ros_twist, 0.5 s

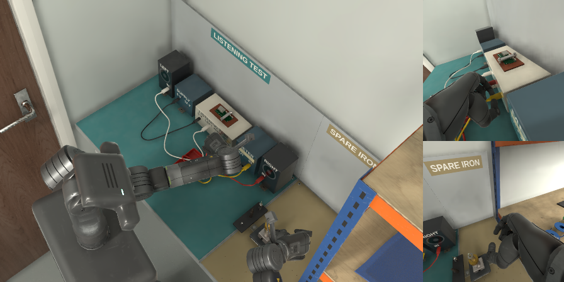R 497 -117 1003, 32 56 -77, 87 -50 0, 11, tips 17 29 106, 18 65 108, 6 44 75, -10 40 66, -22 39 59. L 556 317 834, 39 19 -90, 17 -98 -14, 1, tips 18 -35 106, 18 -57 108, 7 -46 62, -10 -43 56, -22 -42 51. Base. Camera -63 -465 2311, 34 46 -82, 85 -53 5

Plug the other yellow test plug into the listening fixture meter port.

right_twist: {linear: {x: -0.001, y: -0.001, z: 0.000}, angular: {x: 0.00, y: 0.00, z: 0.00}}
right_gripper: {position: 0.011}
right_thumb: {thumb_x: 0.000, thumb_y: 0.000, thumb_z: 0.000}
right_index: {index_x: 0.000, index_y: 0.000, index_z: 0.000}
right_middle: {middle_x: 0.000, middle_y: 0.000, middle_z: 0.000}
right_ring: {ring_x: 0.000, ring_y: 0.000, ring_z: 0.000}
right_little: {little_x: 0.000, little_y: 0.000, little_z: 0.000}
left_twist: {linear: {x: 0.002, y: 0.000, z: 0.001}, angular: {x: 0.00, y: 0.00, z: 0.00}}
left_gripper: {position: 0.005}
left_thumb: {thumb_x: -0.008, thumb_y: 0.050, thumb_z: 0.027}
left_index: {index_x: -0.010, index_y: -0.049, index_z: 0.031}
left_middle: {middle_x: 0.000, middle_y: 0.000, middle_z: 0.000}
left_ring: {ring_x: 0.000, ring_y: 0.000, ring_z: 0.000}
left_little: {little_x: 0.000, little_y: 0.000, little_z: 0.000}
cmd_vel: {linear: {x: -0.001, y: 0.000}, angular: {z: 0.001}}
